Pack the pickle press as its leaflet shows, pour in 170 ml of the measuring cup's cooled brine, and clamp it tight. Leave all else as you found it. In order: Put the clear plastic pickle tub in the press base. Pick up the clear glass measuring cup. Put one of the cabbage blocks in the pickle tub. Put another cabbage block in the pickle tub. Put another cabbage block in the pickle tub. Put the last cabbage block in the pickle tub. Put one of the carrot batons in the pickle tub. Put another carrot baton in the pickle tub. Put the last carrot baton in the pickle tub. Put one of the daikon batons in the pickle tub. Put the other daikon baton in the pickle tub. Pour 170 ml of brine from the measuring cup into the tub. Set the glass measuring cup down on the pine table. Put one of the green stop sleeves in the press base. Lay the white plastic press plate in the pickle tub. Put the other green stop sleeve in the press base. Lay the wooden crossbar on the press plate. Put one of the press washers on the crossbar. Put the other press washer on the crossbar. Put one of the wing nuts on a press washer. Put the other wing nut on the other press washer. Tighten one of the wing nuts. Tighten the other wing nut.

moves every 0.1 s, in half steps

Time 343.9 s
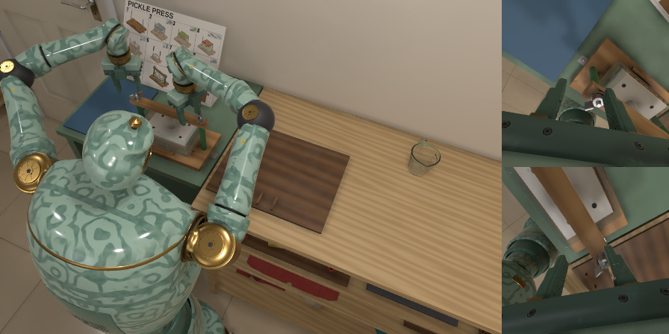C554 R457737470500600500568500573053e505682417 L404737499500600500600500500053e341692464

R541500492 L523498467
R537500495500488500500 L522500471500486500500
R530502507500472500500 L527500483500470500500
R517506511500462500500 L521504495500462500500
R503508506500460500500 L507510499500462500500
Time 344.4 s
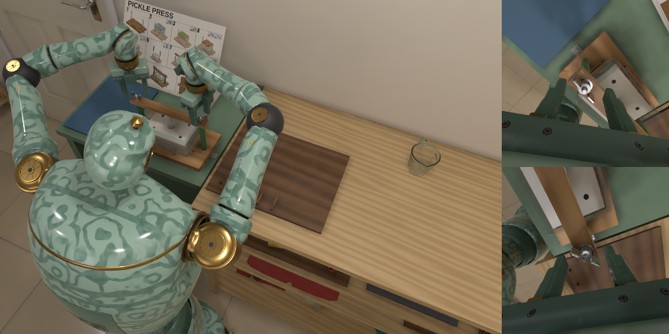C554 R464738470500600500555500584054e510682415 L410738495500600501598500518054e344693466

R497506501500472500500 L498508499498474499500
hold
L501498498500498500500
L501498498
R501498498
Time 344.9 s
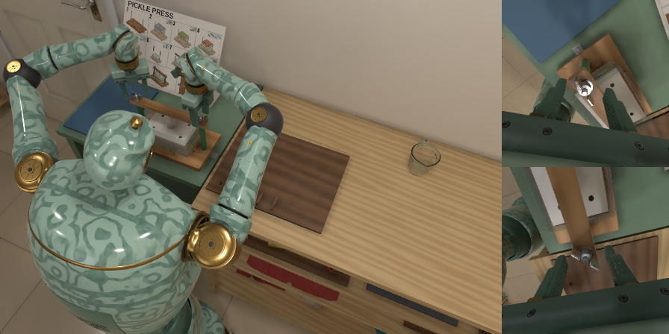C554 R464739471500600500544500590054e510683415 L410739495500600500595500530054e344694466

hold
hold
L498498499
R498498499
L496500498
